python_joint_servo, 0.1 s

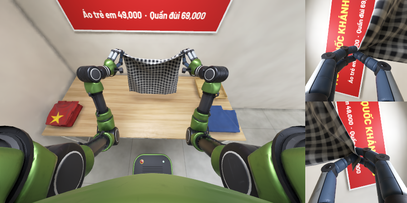R joints 9 20 129 29 -93 -17, 661 -178 1373, 89 42 18, -17 -7 98, 0, tips 0 -4 141, 12 3 144, -12 5 143. L joints 9 20 129 29 -94 -17, 661 184 1369, 89 -41 17, 15 -8 -99, 0, tips 0 4 141, 12 -6 144, -12 -5 144. Torso joints 727. Base. Head 0 57. Camera 105 3 1719, 54 0 -84, 0 -100 0
right.servo_j([0.159, 0.343, 2.258, 0.511, -1.620, -0.304])
right.gripper.move(0.000)
right.move_thumb(0.000, -0.004, 0.141)
right.move_index(0.012, 0.003, 0.144)
right.move_middle(-0.012, 0.005, 0.143)
left.servo_j([0.160, 0.345, 2.257, 0.510, -1.634, -0.289])
left.gripper.move(0.000)
left.move_thumb(0.000, 0.004, 0.141)
left.move_index(0.012, -0.006, 0.144)
left.move_middle(-0.012, -0.005, 0.144)
torso.move(0.727)
base.move(0.000, 0.000, 0.000)
head.move(0.000, 1.001)

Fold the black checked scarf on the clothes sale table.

right.servo_j([0.159, 0.342, 2.261, 0.510, -1.621, -0.304])
right.move_thumb(0.000, 0.016, 0.128)
right.move_index(0.012, -0.012, 0.135)
right.move_middle(-0.012, -0.011, 0.135)
left.servo_j([0.160, 0.344, 2.259, 0.511, -1.635, -0.289])
left.move_thumb(0.000, -0.017, 0.128)
left.move_index(0.012, 0.012, 0.135)
left.move_middle(-0.012, 0.011, 0.135)
